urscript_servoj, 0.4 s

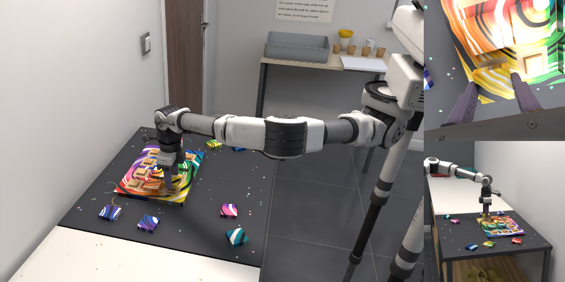R joints -48 101 105 81 76 77 -29, 824 90 66, -1 0 -100, -2 -100 0, 49. Torso joints 639. Base. Camera 529 919 749, 17 -83 -52, -98 -22 3
servoj([-0.8314, 1.7671, 1.8350, 1.4137, 1.3225, 1.3522, -0.5059])
rq_move(142)
set_torso([0.639])
set_base([0.000, 0.000, 0.0000])

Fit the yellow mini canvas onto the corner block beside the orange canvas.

servoj([-0.8245, 1.7579, 1.8453, 1.4104, 1.3305, 1.3404, -0.5400])
rq_move(144)
